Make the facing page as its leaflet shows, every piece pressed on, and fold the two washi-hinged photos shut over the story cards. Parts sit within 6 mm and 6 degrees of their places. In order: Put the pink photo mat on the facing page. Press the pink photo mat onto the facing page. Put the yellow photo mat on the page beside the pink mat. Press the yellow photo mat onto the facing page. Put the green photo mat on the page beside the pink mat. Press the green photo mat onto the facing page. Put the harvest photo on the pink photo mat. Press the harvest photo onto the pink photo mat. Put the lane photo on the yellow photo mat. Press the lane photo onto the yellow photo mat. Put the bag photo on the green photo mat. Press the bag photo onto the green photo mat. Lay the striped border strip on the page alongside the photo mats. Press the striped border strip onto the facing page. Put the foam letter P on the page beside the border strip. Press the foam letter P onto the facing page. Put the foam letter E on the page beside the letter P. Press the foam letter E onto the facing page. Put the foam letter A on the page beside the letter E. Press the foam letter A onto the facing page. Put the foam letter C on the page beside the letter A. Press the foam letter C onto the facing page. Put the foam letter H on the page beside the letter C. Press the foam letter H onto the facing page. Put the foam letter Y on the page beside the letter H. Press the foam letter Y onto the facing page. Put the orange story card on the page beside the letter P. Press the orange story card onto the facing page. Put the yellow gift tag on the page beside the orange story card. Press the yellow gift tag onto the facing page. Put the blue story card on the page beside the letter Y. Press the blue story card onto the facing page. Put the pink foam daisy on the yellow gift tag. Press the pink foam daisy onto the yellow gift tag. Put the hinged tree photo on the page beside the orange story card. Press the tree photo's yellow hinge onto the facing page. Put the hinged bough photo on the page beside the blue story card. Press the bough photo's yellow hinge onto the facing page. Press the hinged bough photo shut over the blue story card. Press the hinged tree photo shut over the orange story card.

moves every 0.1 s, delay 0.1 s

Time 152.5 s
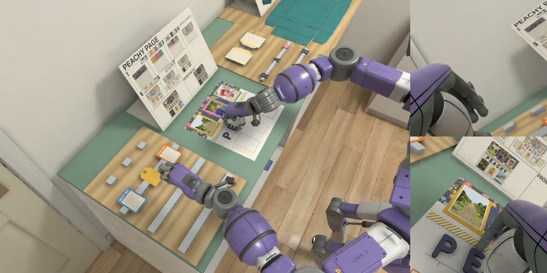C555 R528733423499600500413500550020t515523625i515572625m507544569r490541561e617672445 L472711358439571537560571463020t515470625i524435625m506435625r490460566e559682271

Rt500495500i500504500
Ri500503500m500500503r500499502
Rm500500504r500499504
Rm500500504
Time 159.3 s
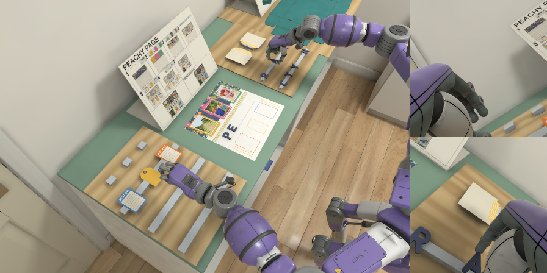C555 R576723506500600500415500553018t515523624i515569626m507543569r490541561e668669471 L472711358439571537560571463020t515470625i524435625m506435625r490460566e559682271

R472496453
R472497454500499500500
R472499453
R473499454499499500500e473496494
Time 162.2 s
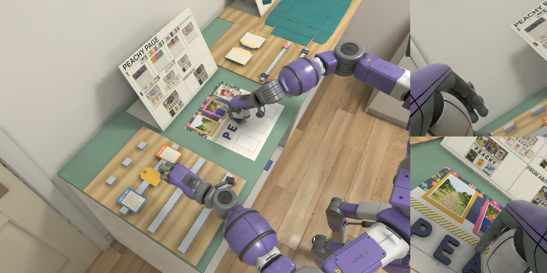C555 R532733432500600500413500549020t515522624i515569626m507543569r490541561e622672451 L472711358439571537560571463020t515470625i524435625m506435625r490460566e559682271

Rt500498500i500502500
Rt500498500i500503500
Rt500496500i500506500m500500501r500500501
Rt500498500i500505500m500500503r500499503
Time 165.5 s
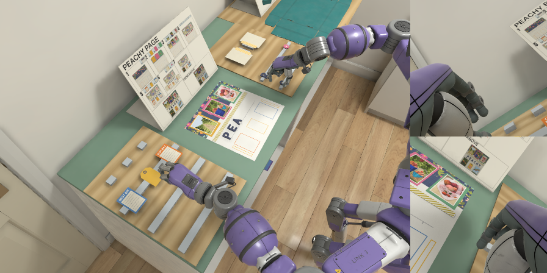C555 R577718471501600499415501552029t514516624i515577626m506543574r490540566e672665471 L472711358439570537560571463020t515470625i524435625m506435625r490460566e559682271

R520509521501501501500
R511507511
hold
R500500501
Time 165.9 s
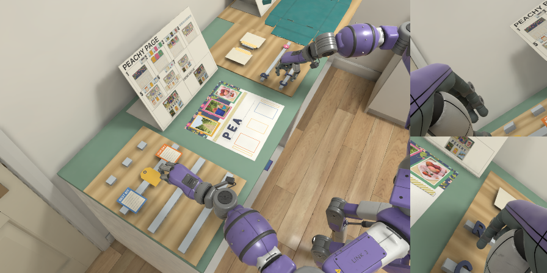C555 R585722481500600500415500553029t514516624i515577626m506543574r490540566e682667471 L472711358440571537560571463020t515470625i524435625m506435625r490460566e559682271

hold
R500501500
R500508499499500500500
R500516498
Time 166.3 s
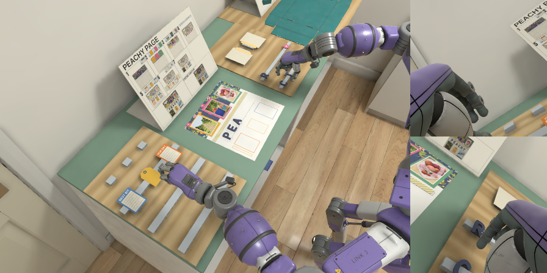C555 R586722481500600500415500553029t514516624i515577626m506543574r490540566e682667471 L472711358440571537560571463020t515470625i524435625m506435625r490460566e559682271

R500518499
R500516500
R500511500
R500507500
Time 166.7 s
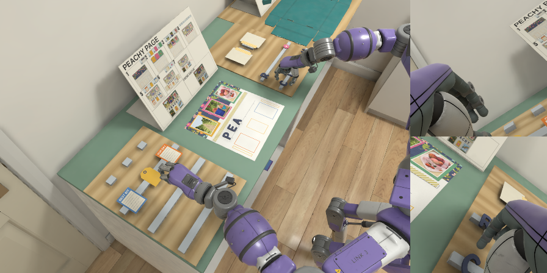C555 R586728480500600499415500553029t514516624i515577626m506543574r490540566e681670471 L472711358440571537560571463020t515470625i524435625m506435625r490460566e559682271

hold
hold
hold
Rt501505500i500495500
hold
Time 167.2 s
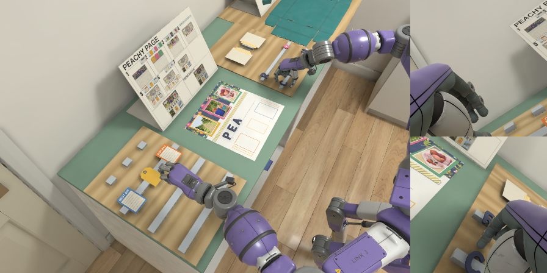C555 R586730480500600500415500553029t514516624i515577626m506543574r490540566e681670471 L472711358439571537560571463020t515470625i524435625m506435625r490460566e559682271

Rt500505500i500494500
Rt500504500i500494500
Rt500504500
Rt500504500
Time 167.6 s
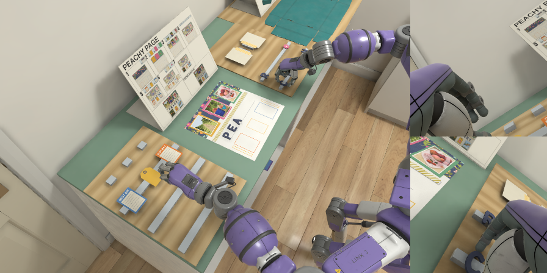C555 R586730480500600500415500553020t515522624i515571626m506543574r490540566e681670471 L472711358440571537560571463020t515470625i524435625m506435625r490460566e559682271

Ri500495499m500500499r500500499
Rm500500497r500500497
R500498500t500504499i500493499
R501495500t500505499m500500497r500500497
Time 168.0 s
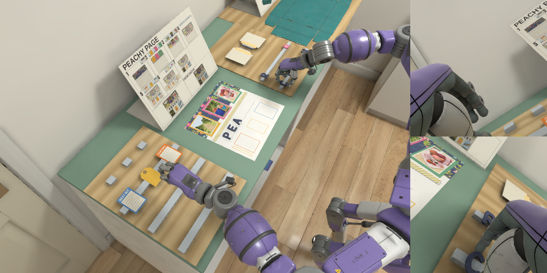C555 R586730480500600500415500553018t515523625i515569626m506543572r490540564e681670471 L472711358440571537560571463020t515470625i524435625m506435625r490460566e559682271

R497490497r500501498
R490484492m500500498r500501498e492491501
R480482484500499500500
R469483475t501504499i501496499
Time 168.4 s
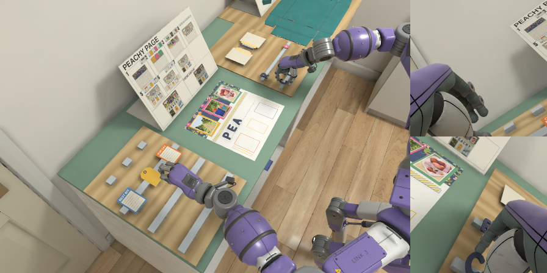C555 R583725478500600500415500553018t515523625i515568626m506543569r490541561e680668471 L472711358440571537560571463020t515470625i524435625m506435625r490460566e559682271

R462488469500499500500
R461493468t500504499m500500501r500500501
R461496468500499500500t500505499
R459498466500498500500t500506499i500495499m500501500e453495490
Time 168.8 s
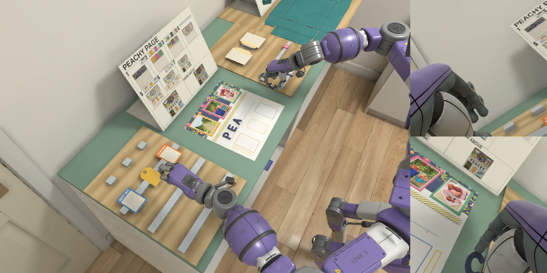C555 R568720465500600499415500552018t515522624i515568626m506543569r490541561e665667471 L472711358439571537560571463020t515470625i524435625m506435625r490460566e559682271

R459500467r500500499
R460502467501499500500
R460506466500499500500t500505499
R461507468
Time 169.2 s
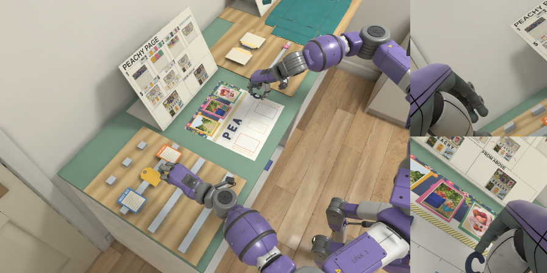C555 R551721451501600500413501550019t515523624i515568626m506544569r490541561e645666465 L472711358440571537560571463020t515470625i524435625m506435625r490460566e559682271

R466510472500499501500e464505480
R477512481e478504486
R487510490500499501500
R495505496500499500500
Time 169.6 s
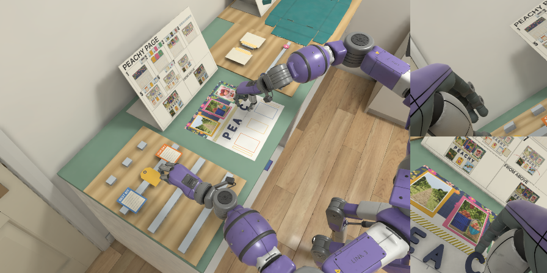C555 R538725441500600499413500549019t515523624i515568626m506544569r490541561e631668457 L472711358440571537560571463020t515470625i524435625m506435625r490460566e559682271

hold
hold
hold
R500509500
R500517500500499500500
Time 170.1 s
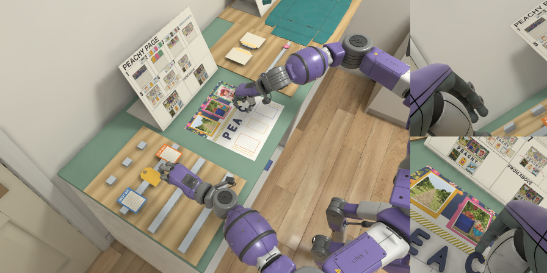C555 R537726440500600499413500549019t515523624i515568626m506544569r490541561e629669456 L472711358439571537560571463020t515470625i524435625m506435625r490460566e559682271

R500517500
R499511500
R500507500
R500504500t500504499i500496499
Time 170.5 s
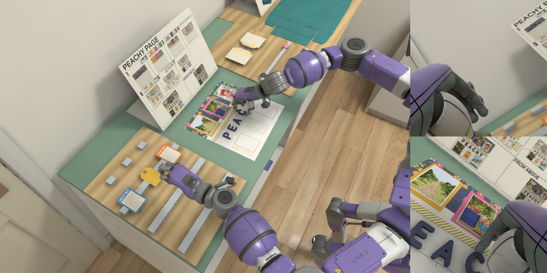C555 R537732440500600499412500548019t515523624i515568626m506544569r490541561e629672456 L472711358440571537560571463020t515470625i524435625m506435625r490460566e559682271

Rt500501500i500499500
Rt500499500i500501500
Rt500499500i500501500
Rt500498500i500502500
Rt500497500i500502500
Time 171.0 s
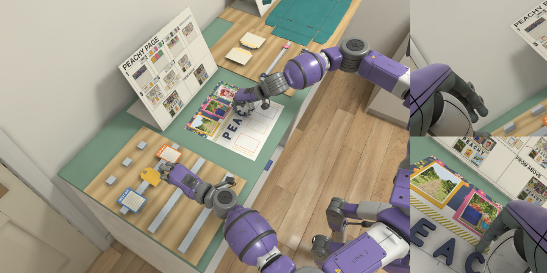C555 R537733440500600499412500548021t515521624i515570626m506544569r490541561e629673456 L472711358439571537560571463020t515470625i524435625m506435625r490460566e559682271

Rt500495500i500506500m500500501r500500501
Rt500498500m500500502r500499503
Rm500499503r500499504
Rm500499504
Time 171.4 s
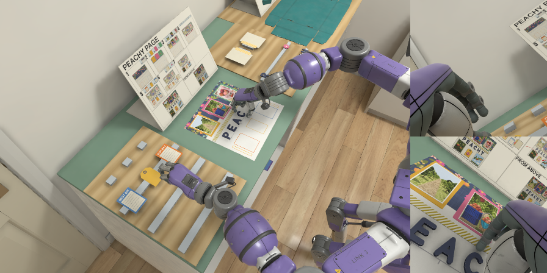C555 R537733440500600499412500548027t515518624i515574626m506544570r490541562e629673456 L472711358440571537560571463020t515470625i524435625m506435625r490460566e559682271

R500499500m500500503r500500502
R500495500
R502490498r500500501
R510491490498500495500
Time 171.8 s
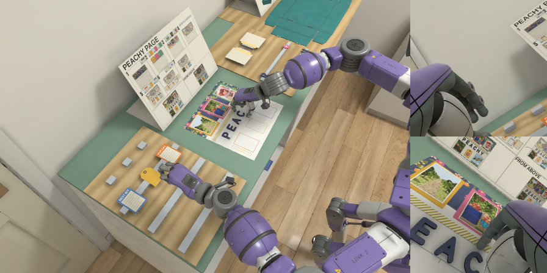C555 R537732440500600499412500548027t515518624i515576626m506544574r490540565e629672456 L472711358440571537560571463020t515470625i524435625m506435625r490460566e559682271

R517495482495501491500
R512502486496501493500
R505506494e499498499
R501508500
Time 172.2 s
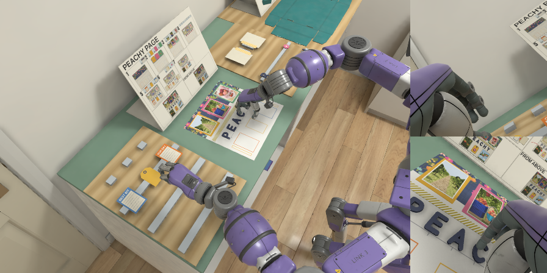C555 R542730435508600495413509548027t515518624i515576626m506544574r490540566e629671456 L472711358439571537560571463020t515470625i524435625m506435625r490460566e559682271

R500505501
R500503500
R500503500
hold
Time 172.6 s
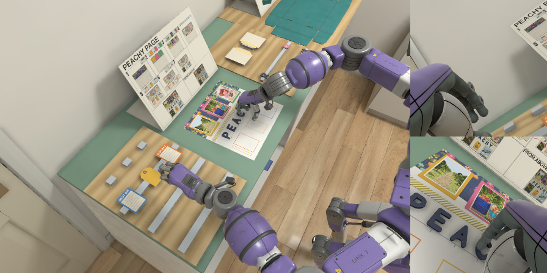C555 R543731435508600495413510548027t515518624i515576626m506544574r490540566e629670456 L472711358440571537560571463020t515470625i524435625m506435625r490460566e559682271

hold
R505493506t500498500i500502500
R512484514500500500500
R521479527
R528481535501501501500
